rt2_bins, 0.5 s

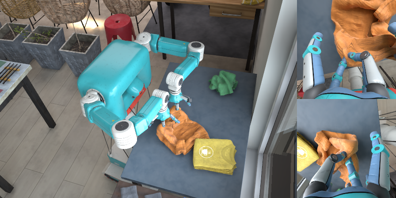R 351 -105 156, 0 0 -100, -51 86 0, 0, tips 0 -9 126, 75 0 122, 0 4 127, -81 0 120. L 363 28 155, 0 -1 -100, 60 -80 0, 0, tips 0 13 121, 75 0 122, 0 0 123, -75 0 122. Base. Camera 839 -873 1369, -40 54 -74, 87 48 -12

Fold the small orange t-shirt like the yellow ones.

0 106 156 152 130 128 70 255 128 128 128 128 128 128 128 128 128 128 128 128 136 147 152 128 127 74 255 128 128 128 128 128 128 128 128 128 128 128 128 128 128 128
